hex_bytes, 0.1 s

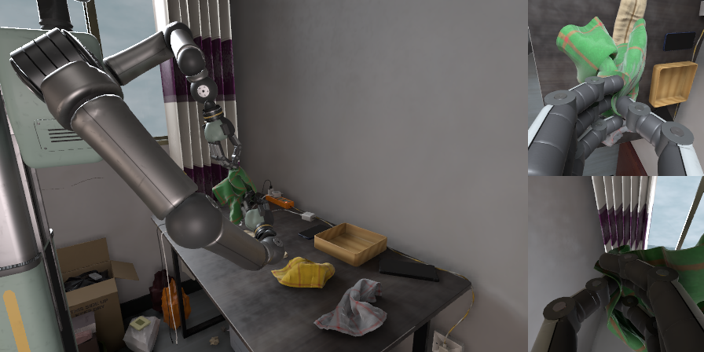R -55 306 948, -26 -38 89, -96 0 -28, 0, tips 0 -5 145, 23 -6 143, 0 9 149, -23 -5 144. L -108 170 897, 26 95 17, 80 -31 52, 0, tips 0 9 145, 23 -2 146, 0 -9 149, -23 2 145. Base. Camera 1255, -1 23 97, 100 4 0

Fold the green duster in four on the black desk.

800800800800800800FFF8008008008008008008008008008008008008017F97E6800800800FFF800800800800800800800800800800800800800800800
